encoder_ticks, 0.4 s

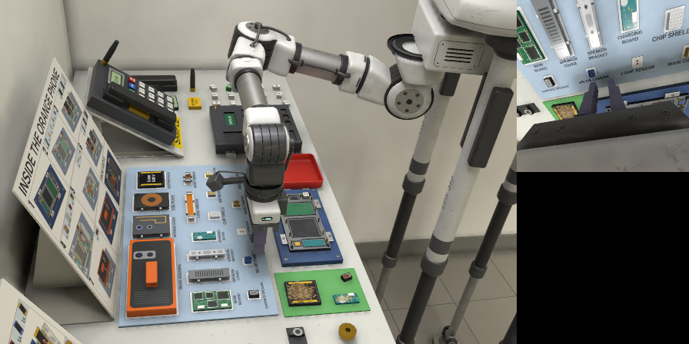R joints 4 102 -89 108 -79 87 91, 541 369 38, 0 0 -100, 22 -98 0, 20. Torso joints 579. Base. Camera 538 1168 777, 1 -81 -58, -100 -7 7
2092,3206,1031,3276,1154,3038,3084,20,579,0,0,2048

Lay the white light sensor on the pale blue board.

2222,3217,1084,3458,1178,3040,3142,20,579,0,0,2048
